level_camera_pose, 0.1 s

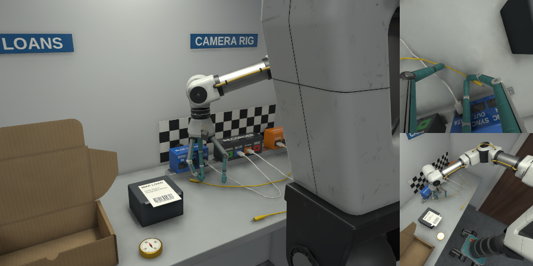R 14 454 866, 5 100 -2, -92 5 39, 43, tips 0 -69 199, 6 3 200, -6 4 199. Base. Camera 481, 0 33 94, 100 -1 0
R504614466505600498408505539043t500500500i500500500m500500500 B500500500

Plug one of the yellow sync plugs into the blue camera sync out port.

R504617465505600498408505540042i499500500m501500500
